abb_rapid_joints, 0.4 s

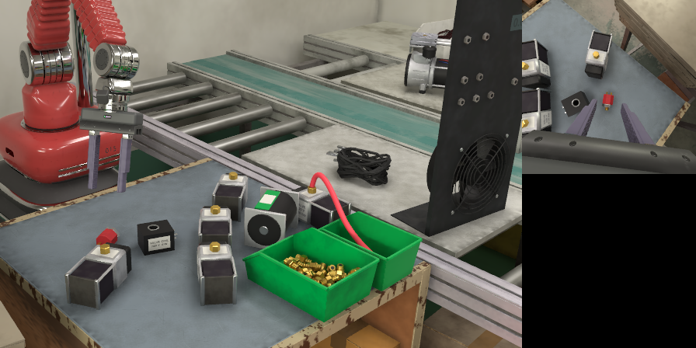R joints 11 23 105 -21 40 60, 596 -171 144, 19 -27 -95, -83 -56 -1, 57. Camera 1886 -933 838, -66 63 -41, 68 73 3
MoveAbsJ [10.7,23.1,105.2,-20.8,39.6,60.4], vmax, fine, tool0;
g_MoveTo 57.0;

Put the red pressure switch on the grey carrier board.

MoveAbsJ [11.1,25.4,106.0,-22.3,36.6,61.9], vmax, fine, tool0;
g_MoveTo 65.5;
